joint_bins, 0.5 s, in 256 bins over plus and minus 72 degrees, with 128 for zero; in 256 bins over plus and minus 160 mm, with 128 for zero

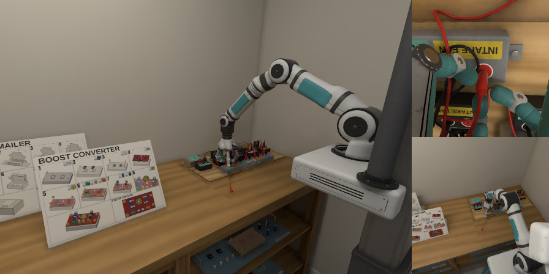R joints -3 56 80 -7 43 -27, 687 8 65, 1 -8 -100, 82 57 -4, 21, tips 0 -18 133, 112 -36 130, 11 16 133, -11 15 133, -112 -37 129. Torso joints 814. Base. Camera -201 865 570, 76 -59 -28, -61 -79 4

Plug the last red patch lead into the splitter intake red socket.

128 126 128 128 129 128 34 128 128 128 128 128 128 128 128 128 128 128 128 128 128 128 128 128 128 128
